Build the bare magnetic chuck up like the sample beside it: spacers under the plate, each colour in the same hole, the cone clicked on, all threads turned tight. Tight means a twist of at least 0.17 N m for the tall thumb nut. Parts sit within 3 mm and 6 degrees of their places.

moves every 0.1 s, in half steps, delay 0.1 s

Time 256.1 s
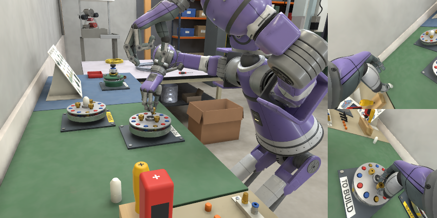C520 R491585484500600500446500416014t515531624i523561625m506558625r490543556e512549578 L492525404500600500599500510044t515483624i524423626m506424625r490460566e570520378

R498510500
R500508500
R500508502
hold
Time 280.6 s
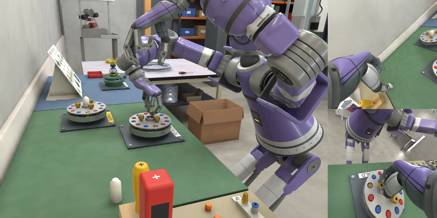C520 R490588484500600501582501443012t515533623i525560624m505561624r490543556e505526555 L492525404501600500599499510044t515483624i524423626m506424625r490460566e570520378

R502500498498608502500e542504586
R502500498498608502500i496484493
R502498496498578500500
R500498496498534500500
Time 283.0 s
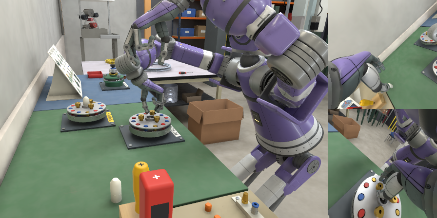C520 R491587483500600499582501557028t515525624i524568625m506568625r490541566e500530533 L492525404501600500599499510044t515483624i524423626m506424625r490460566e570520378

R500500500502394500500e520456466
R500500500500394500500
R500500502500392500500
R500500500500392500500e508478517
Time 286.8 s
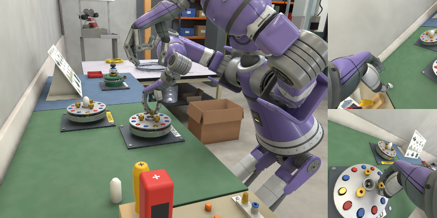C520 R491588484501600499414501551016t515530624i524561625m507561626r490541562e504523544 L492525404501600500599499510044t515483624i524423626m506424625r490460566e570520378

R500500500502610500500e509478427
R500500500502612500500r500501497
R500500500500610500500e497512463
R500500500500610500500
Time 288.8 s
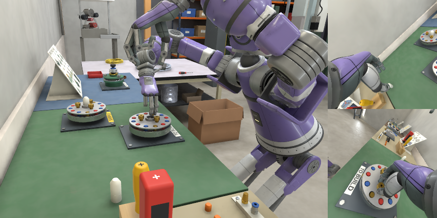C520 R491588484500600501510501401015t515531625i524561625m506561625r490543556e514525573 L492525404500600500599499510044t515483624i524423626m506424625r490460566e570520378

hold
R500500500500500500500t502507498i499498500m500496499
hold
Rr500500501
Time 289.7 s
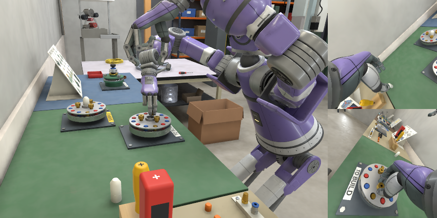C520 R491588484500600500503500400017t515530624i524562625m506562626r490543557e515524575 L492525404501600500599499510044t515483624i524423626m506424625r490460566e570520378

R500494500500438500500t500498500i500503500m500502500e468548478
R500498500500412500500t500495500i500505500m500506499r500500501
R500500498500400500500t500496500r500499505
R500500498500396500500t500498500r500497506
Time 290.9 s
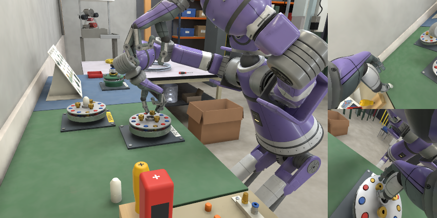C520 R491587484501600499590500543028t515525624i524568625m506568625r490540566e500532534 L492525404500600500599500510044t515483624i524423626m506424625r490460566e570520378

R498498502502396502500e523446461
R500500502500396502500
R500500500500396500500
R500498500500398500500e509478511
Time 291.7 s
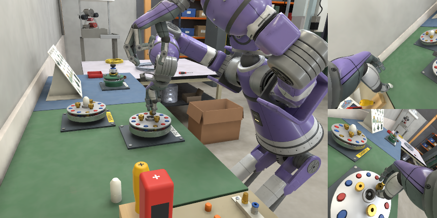C520 R491587484500600500458500591028t515525624i524568625m506568625r490540566e505518531 L492525404500600500599500510044t515483624i524423626m506424625r490460566e570520378

R500500500498396500500e502508579
R500500502500396500500
R500500500500396500500e504538601
R502500500498402500500
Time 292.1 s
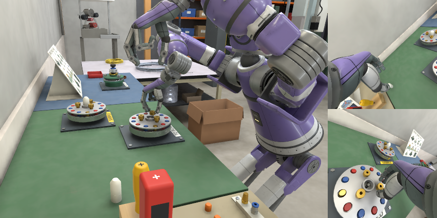C520 R491587484500600500407500536028t515525624i524568625m506568625r490540566e506518547 L492525404500600500599500510044t515483624i524423626m506424625r490460566e570520378

R500500502498436500500
R500500502500474500500
hold
hold
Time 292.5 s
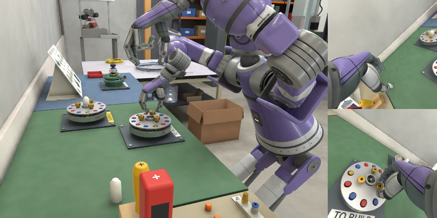C520 R491587484500600500401500488028t515525624i524568625m506568625r490540566e508524561 L492525404500600500599500510044t515483624i524423626m506424625r490460566e570520378

R498510500t500502500i500498500m500498500
R500520502498502500500t500505500i500495500m500495500
R500516500500504500500
R500506500500504500500t500505500i500495500m500495500
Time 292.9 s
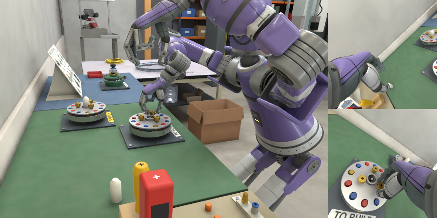C520 R491589484500600500401500488024t515527624i524566625m506566625r490540566e508525561 L492525404500600500599500510044t515483624i524423626m506424625r490460566e570520378

R500500500500504500500t500504500i500495500m500495500
R500500502500506500500t500499500i500495500m500498500
R500500500500516500500t501510497i499495498m500495498r500500499
R500500500500528500500t502522492i498490496m499491495r500500497
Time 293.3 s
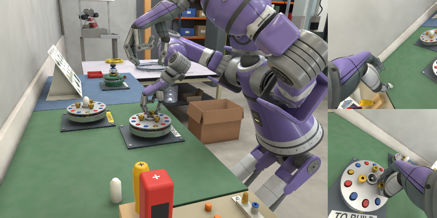C520 R491590484500600500400500492017t515530625i524562626m507562626r490540566e507525560 L492525404500600500599500510044t515483624i524423626m506424625r490460566e570520378

R500500500500534500500t503524491m499491495
R500500500500536500500t503520493r500500497
R500498500500536500500t503521493i498489497m500491497r500500497
R498498500502536500500t504523492i497488496
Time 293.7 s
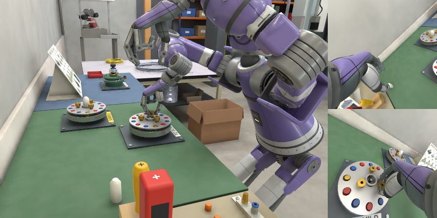C520 R491590484500600500401500515013t514532624i524561625m506560624r490540563e505524553 L492525404500600500599500510044t515483624i524423626m506424625r490460566e570520378

R498500500502536500500t504523491m500490496r500500497
R500500500500536500500t505524490i497488495r500501497
R500500500500536500500t505527489i498486495m499489495
R498500500500536500500t505528489r500501498
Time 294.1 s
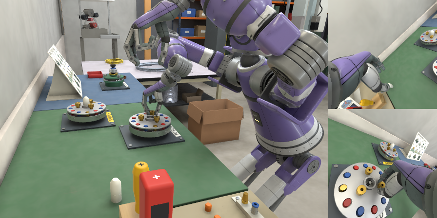C520 R491590484500600500408500540013t514532624i524561625m506560625r490541559e504524546 L492525404500600500599500510044t515483624i524424626m506424625r490460566e570520378

R498498500500534500500i497486494m500488494r500501498e499492472
R498498500500536500500t507529488
R500500500500536500500r500501499e504486470
R500500500500536500500i497486495r500501499e508478471
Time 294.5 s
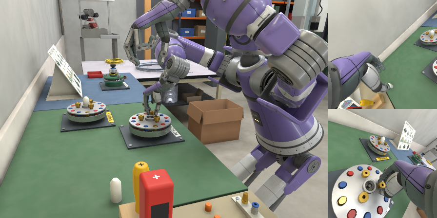C520 R491590484500600500422500563012t512533624i524560625m506560625r490542557e503523539 L492525404500600500599500510044t515483624i524423626m506424625r490460566e570520378

R498498500500536500500
R498498500500536500500t510529488
R498500502500536500500
R500500500500536500500e503494478
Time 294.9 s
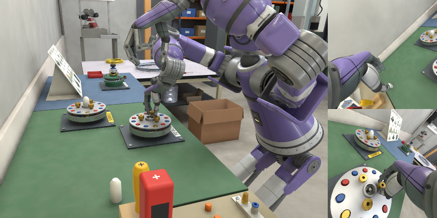C520 R491590484500600500442500581012t510533624i524560625m507561625r490543556e504521534 L492525404500600500599500510044t515483624i524423626m506424625r490460566e570520378

R500498500500536500500t512530487i497486494m498486493e509480475
R498498500500534500500
R498498500500520500500t514530487
R498498500500508498500
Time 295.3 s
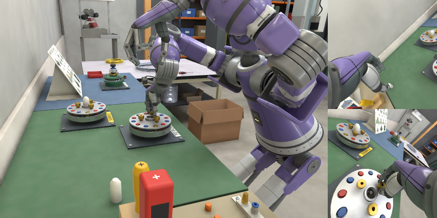C520 R491590484500600500465500594012t510533623i524559625m506560625r490543556e505519529 L492525404500600500599500510044t515483624i524423626m506424625r490460566e570520378

hold
R498498500500500500500
Rt512523492i497489496m500490496
R500498502500494500500t504508498i499496499m500496499
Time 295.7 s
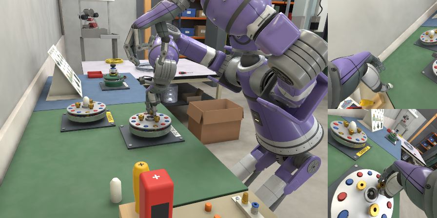C520 R491590484501600500468500595012t510533623i524559625m506560625r490543556e505519529 L492525404500600500599500510044t515483624i524423626m506424625r490460566e570520378

R502498502500488500500t500499500i500501500m500501500
R502500500500478500500t500499500i500501500
R500500500500464500500t500499500i500502500m500502500
R500500500498434500500t500499500i500502500m500503500e508484535
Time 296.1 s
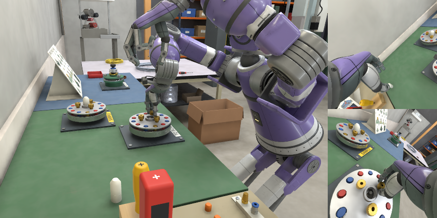C520 R491590484500600500459500591016t510531624i525561625m506561625r490543556e505519530 L492525404500600500599500510044t515483624i524423626m506424625r490460566e570520378

R500500500498408500500t501495500i500505500m500506500r500499502
R502500502500396500500t503494500i500506500r500499505
R502500500500396500500t504495500r500497506e501524593
R500500500498398500500t504498500i499502500r500498506
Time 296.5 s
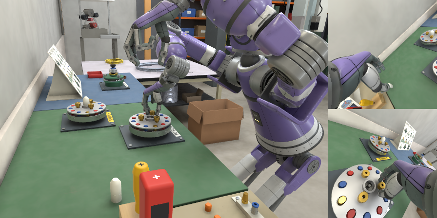C520 R491590484500600500420500559023t510528624i524565625m506566625r490542557e506517541 L492525404500600500599500510044t515483624i524423626m506424625r490460566e570520378

R500500502498404500500t502500500m501501500r500499505
R500500502500438500500t501501500r500500504
R500500500500478500500
hold
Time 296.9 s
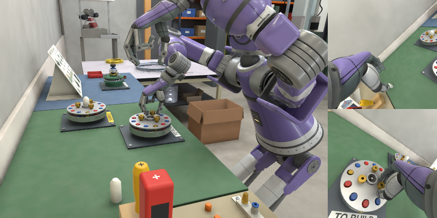C520 R491590484500600500400500492029t514524624i524568625m506568625r490540564e508523560 L492525404500600500599500510044t515483624i524423626m506424625r490460566e570520378

hold
Rt501502500i500498500m500498500
R500500502500504500500t501504500i500495500m500496500
hold
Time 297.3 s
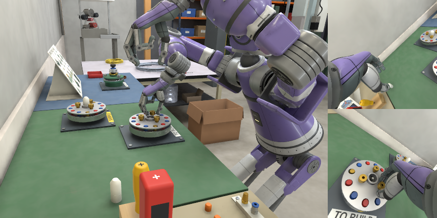C520 R491590484500600500401500488028t514525624i523568625m507568625r490540566e508523560 L492525404500600500599500510044t515483624i524423626m506424625r490460566e570520378

R500500500500502500500t500503500i500495500m500496500
R500500500500502500500t500503500i500495500m500496500
R500500500500506500500t500503500i500495500m500496500
R500500500500516500500t500501500i500500499m500496500
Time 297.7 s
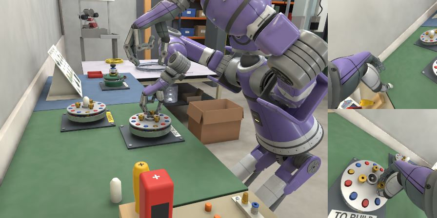C520 R491590484500600500401500490019t515529624i524563626m507564625r490540566e508523560 L492525404500600500599500510044t515483624i524423626m506424625r490460566e570520378

R500502500500528500500t500505499i499496499m500498499
R500502500500534500500t502517495i498491497m499493497r500500498
R500500500500536500500t503526490i498486495m499490494r500500497
R500500500500536500500t503520493i498488496m499492496
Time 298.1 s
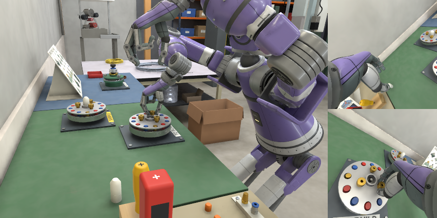C520 R491590484500600500400500508015t514531624i524561626m506561625r490540565e507522555 L492525404500600500599500510044t515483624i524424626m506424625r490460566e570520378

R500500500500536500500t504520493i498487496m500492497r500500497
R500498500502536500500t506521493m500491497r500500497e497488461
R500500500502536500500t507524491i497486495m500490496
R500500500500536500500t509527489i496485494m499488495r500501497
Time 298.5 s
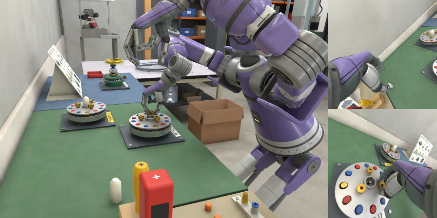C520 R491590484500600500406500534013t511532624i525560625m506560624r490540561e505521547 L492525404501600500599499510044t515483624i524423626m506424625r490460566e570520378

R500500500500536500500t510529488i496485494m499487494
R500500500500536500500t512529488r500501497
R500500500500536500500i497485494
R500500498500536500500
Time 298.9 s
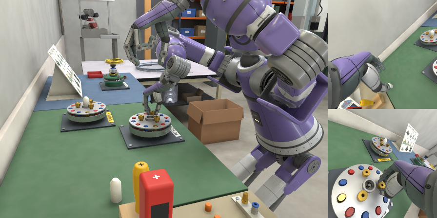C520 R491590484500600500418500558012t509533623i524559625m507560625r490541558e504520541 L492525404500600500599500510044t515483624i524423626m506424625r490460566e570520378

R498498498500536500500t514529488r500501499
R498498498500536500500
R498500498500536500500t517528488i496484493r500501499e501496476
R498500498500536500500e505486474
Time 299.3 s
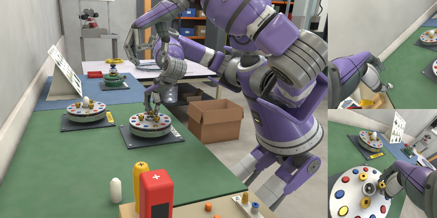C520 R491590484500600500436500577010t508534623i525559625m506559624r490542556e504521535 L492525404500600500599500510044t515483624i524423626m506424625r490460566e570520378

R496498498500538500500e507484473
R496498498500536500500t519528487i496483493r500501500
R496498498500534500500
R496498500500522500500
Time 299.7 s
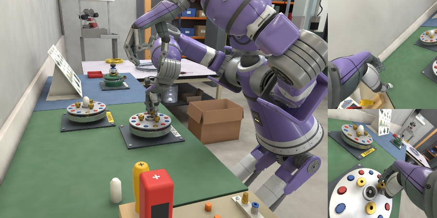C520 R491590484500600500458500591010t508534623i524559625m506559624r490543556e505519530 L492525404500600500599500510044t515483624i524423626m506424625r490460566e570520378

Rt521528487
hold
R496498500498502500500
Rt514522492i497486495m499491496e502496498 L497506496
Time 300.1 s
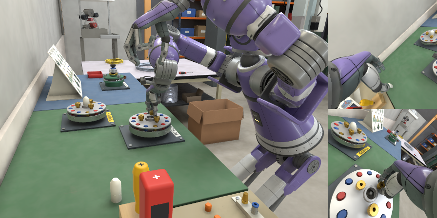C520 R491590484500600501467499594010t508534623i524560625m506559624r490544556e504520529 L492525404500600500599500510044t515483624i524424626m506424625r490460566e570520378

Rt506508499i499495499m500497499 L483538478500494500500
R496498498500504500500t500499500i500501500m500501500 L467572458500490500500
Rm500502500 L460590447500488500500
Rt501498500i499502500m500502500 L460588447500488500500
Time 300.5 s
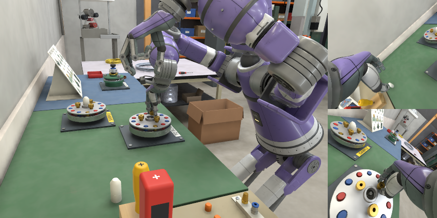C520 R491590484500600500468500595012t506533623i525560626m506559625r490544556e505519529 L488533400500600500599500514044t515483624i524423626m506424625r490460566e570524376

Rt502498500i500502500m500502500 L460590447500488500500e502538486
R498496500t503495500i500506500m500505500r500499501 L460590447500488502500e497534490
R498482500t506488501i500512499m500512500r500498505 L460592447500488502500e495538491
R495466505500498500500t507489501i499510500m500513500r500499505 L464592449500488500500e495540493
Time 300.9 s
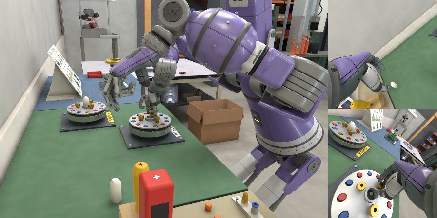C520 R491589484500600500469500595019t507529623i524564626m506563625r490543556e505519529 L480552388500600500597500523044t515483624i524423626m506424625r490460566e570532374

R476466531500486500500t505493501m500507500r500499505 L471588460500490502500e493534495
R452476559500472500500t503499500r500499505 L479586473500494502500
R440478573500466500500 L490584487
R441478571500464500500t501501500r500499503e515494589 L495578495
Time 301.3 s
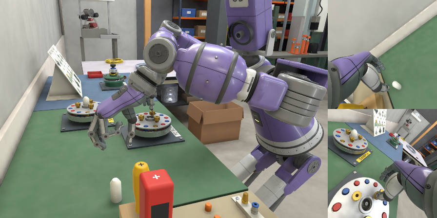C520 R485583490500600500459500591039t514519624i524573626m506574625r490541563e506517537 L473572379500600501596500529044t515483624i524423626m506424625r490460566e569540372

R443478571500464500500e520496585 L498578498
R443478571500466500500 L500572498
R440478573500466500500r500500501 L500548500
R441478571500466502500e522532585
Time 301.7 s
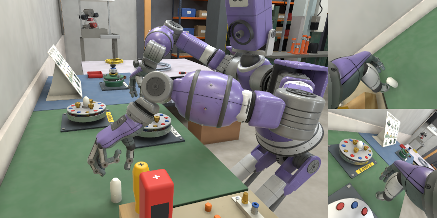C520 R472578505501600500437501578038t515520624i524574626m506574625r490540565e510517556 L473588378500600500596500530044t515483624i524423626m506424625r490460566e570547371

R441478571500466502500e522538579
R443480571500466500500e523542573
R445486566500468500500e520546563
R453496557500472502500e516548550
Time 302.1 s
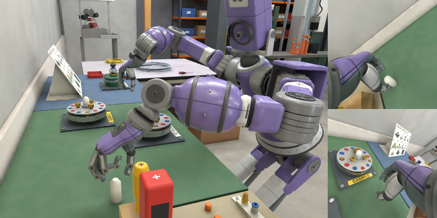C520 R460573521501600500419501559038t515520624i524574626m506574625r490540566e514524573 L473590379500600500596500530044t515483624i524423626m506424625r490460566e570548371

R473502535500484502500
R493500511
hold
R500500498
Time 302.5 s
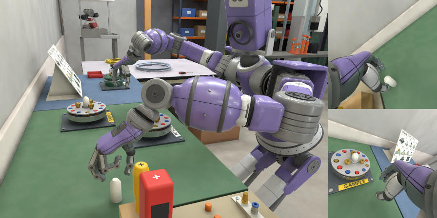C520 R453573529500600500412501548038t515520624i524574626m506574625r490540566e517530580 L473590379500600500596500530044t515483624i524423626m506424625r490460566e570548371

hold
hold
L502516500t500495500i500507500m500505500
L502532500
